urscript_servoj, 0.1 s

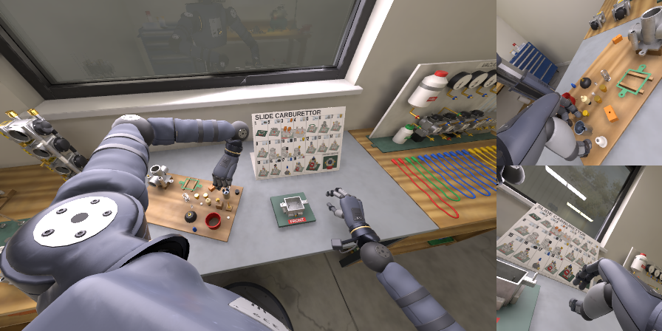R joints 27 39 -60 100 -46 -15 99, 561 -48 71, 52 49 -70, 64 32 70, 23, tips 15 28 125, 24 66 125, 6 65 125, -10 40 66, -21 40 59. L joints 72 57 -91 93 101 -105 -143, 401 342 82, 0 -1 -100, 100 0 0, 28, tips 15 -17 124, 15 -77 125, 6 -43 74, -10 -40 66, -22 -39 60. Torso joints 723. Base. Head 32 48. Camera 117 43 633, 56 36 -74, 54 -84 0
servoj([0.4672, 0.6777, -1.0453, 1.7438, -0.8006, -0.2628, 1.7333]) # right
rq_move(195) # right
set_thumb([0.015, 0.028, 0.125]) # right
set_index([0.024, 0.066, 0.125]) # right
set_middle([0.006, 0.065, 0.125]) # right
set_ring([-0.010, 0.040, 0.066]) # right
set_little([-0.021, 0.040, 0.059]) # right
servoj([1.2532, 0.9982, -1.5801, 1.6154, 1.7715, -1.8263, -2.5001]) # left
rq_move(179) # left
set_thumb([0.015, -0.017, 0.124]) # left
set_index([0.015, -0.077, 0.125]) # left
set_middle([0.006, -0.043, 0.074]) # left
set_ring([-0.010, -0.040, 0.066]) # left
set_little([-0.022, -0.039, 0.060]) # left
set_torso([0.723])
set_base([0.000, 0.000, 0.0000])
set_head([0.5660, 0.8383])

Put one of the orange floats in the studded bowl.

servoj([0.4680, 0.6779, -1.0462, 1.7440, -0.7998, -0.2637, 1.7328]) # right
rq_move(194) # right
set_middle([0.006, 0.066, 0.125]) # right
servoj([1.2647, 1.0707, -1.6295, 1.6291, 1.6928, -1.8325, -2.6672]) # left
rq_move(178) # left
set_thumb([0.015, -0.016, 0.125]) # left
set_little([-0.021, -0.039, 0.060]) # left
